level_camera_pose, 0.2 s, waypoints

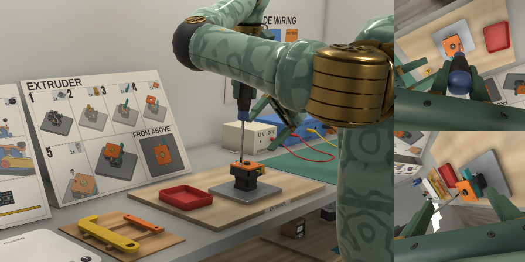R 170 301 1347, -62 65 -44, 61 75 25, 90. L 115 195 1268, 0 100 0, -98 0 -18, 29. Base. Camera 450, 1 22 98, 100 -4 0
R543575587438565456561575525090 L529549567500600500402500482029 B500500500

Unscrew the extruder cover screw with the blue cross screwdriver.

L529548567500600501401500484000
